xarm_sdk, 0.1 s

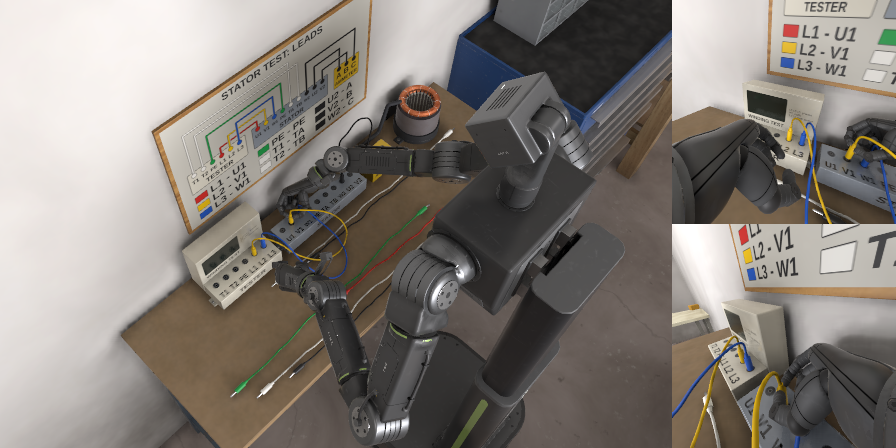R 548 121 922, -35 62 -70, 87 50 0, 1, tips 15 28 91, 16 48 93, 6 37 54, -8 34 49, -18 34 44. L 431 221 957, 46 -56 -69, -77 -64 1, 8, tips 15 -25 90, 15 -54 91, 6 -36 62, -8 -33 56, -18 -33 50. Base. Camera -180 704 2383, 37 -38 -85, -72 -70 1
right.set_servo_cartesian([548.1, 121.4, 922.5, 179.8, -45.8, 119.9])
right.set_gripper_position(16)
right.move_thumb(15.4, 28.1, 91.2)
right.move_index(15.7, 47.5, 92.6)
right.move_middle(5.7, 36.8, 54.1)
right.move_ring(-8.2, 34.2, 48.8)
right.move_little(-17.9, 33.9, 44.1)
left.set_servo_cartesian([431.4, 220.8, 957.2, 179.5, -46.0, -50.0])
left.set_gripper_position(87)
left.move_thumb(15.1, -24.6, 90.0)
left.move_index(14.6, -54.5, 91.4)
left.move_middle(5.5, -36.3, 62.4)
left.move_ring(-8.3, -33.5, 55.8)
left.move_little(-17.8, -32.6, 50.2)
base.move(0.0, 0.0, 0.0)

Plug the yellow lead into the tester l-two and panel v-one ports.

right.set_servo_cartesian([547.6, 122.1, 918.6, 179.8, -46.1, 119.9])
right.set_gripper_position(0)
right.move_thumb(18.4, 53.5, 73.1)
right.move_index(20.5, 24.9, 73.8)
right.move_middle(5.7, 37.8, 52.5)
right.move_ring(-8.2, 35.1, 47.2)
right.move_little(-17.9, 34.7, 43.3)
left.set_servo_cartesian([431.5, 220.8, 957.1, 179.5, -46.0, -49.9])
left.set_gripper_position(88)
left.move_thumb(15.7, -24.3, 90.0)
left.move_index(14.4, -54.4, 91.3)
left.move_middle(5.5, -36.5, 61.9)
left.move_ring(-8.3, -33.4, 55.8)
left.move_little(-17.7, -32.7, 49.7)
base.move(-0.1, 0.1, 0.0)
